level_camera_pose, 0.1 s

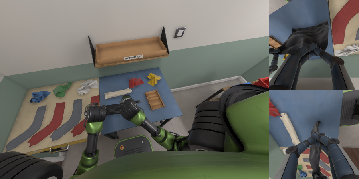R -62 679 277, -12 98 18, 15 20 -97, 0, tips 0 -7 145, 12 2 146, -12 4 147. L -227 656 243, 10 92 38, -97 1 22, 0, tips 0 9 145, 12 -2 146, -12 -3 146. Base. Camera 1669, 0 85 53, 100 0 0
R485670319488598518515520403000t500500500i500500500m500500500 L443664311510592538403501522000t500500500i500500500m500500500 B500500500

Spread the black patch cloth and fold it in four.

R484675326489598517516518403000t500528482i500478488m500477487 L443669317509594534403501523000t500474484i500522487m500522487
